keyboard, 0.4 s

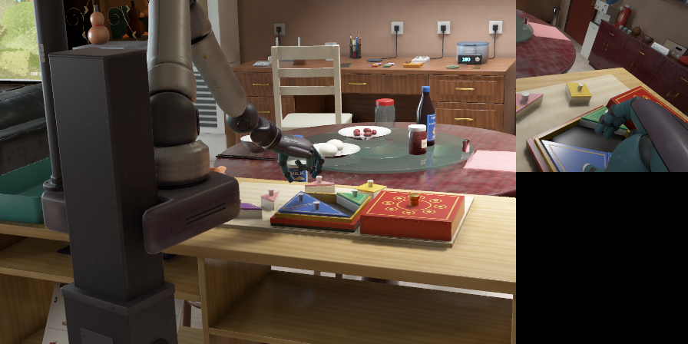R 85 523 1934, 15 94 31, 97 -20 14, 42, tips 15 18 124, 23 75 126, 6 75 126, -10 40 66, -21 39 58. Base. Camera 639, -1 26 97, 100 5 0

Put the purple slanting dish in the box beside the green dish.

> a100 f7 s9 k1 q16 l1
